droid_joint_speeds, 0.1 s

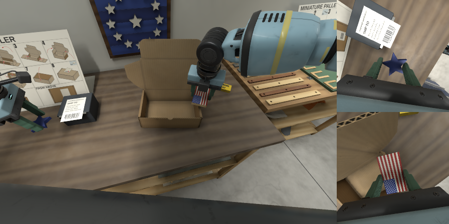R joints 130 19 -113 87 95 -72 80, 573 -95 121, 16 -5 -99, -24 -97 1, 55. L joints 138 88 -114 113 96 -80 -37, 410 450 129, 8 -14 -99, -88 -47 0, 54. Torso joints 410. Base. Head 4 53. Camera 186 5 508, 60 4 -80, 7 -100 0

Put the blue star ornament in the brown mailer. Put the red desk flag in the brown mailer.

[-0.36, -0.48, 0.01, -0.41, -0.10, 0.22, -0.86, 0.66, -0.10, -0.55, -0.06, -0.02, -0.01, 0.31, 1.05, 0.66, 0.020, 0.000, 0.000, 0.00, 0.00, 0.00]
